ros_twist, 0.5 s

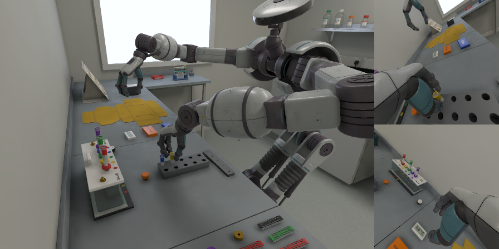R 800 -101 245, 0 0 -100, 82 57 0, 52, tips 21 22 153, 33 94 154, 9 95 154. L 636 237 68, 3 -4 -100, -64 76 -6, 24, tips 21 -36 153, 34 -80 154, 9 -80 154. Base. Camera 704 1020 544, -15 -90 -40, -99 16 1

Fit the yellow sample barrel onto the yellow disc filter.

right_twist: {linear: {x: 0.000, y: 0.000, z: 0.000}, angular: {x: 0.00, y: 0.00, z: 0.00}}
right_gripper: {position: 0.052}
right_thumb: {thumb_x: 0.000, thumb_y: 0.000, thumb_z: 0.000}
right_index: {index_x: 0.000, index_y: 0.000, index_z: 0.000}
right_middle: {middle_x: 0.000, middle_y: 0.000, middle_z: 0.000}
left_twist: {linear: {x: 0.000, y: 0.000, z: 0.000}, angular: {x: 0.00, y: 0.00, z: 0.00}}
left_gripper: {position: 0.016}
left_thumb: {thumb_x: 0.000, thumb_y: -0.008, thumb_z: 0.000}
left_index: {index_x: 0.000, index_y: 0.006, index_z: -0.001}
left_middle: {middle_x: -0.001, middle_y: 0.009, middle_z: -0.001}
cmd_vel: {linear: {x: 0.000, y: 0.000}, angular: {z: 0.000}}
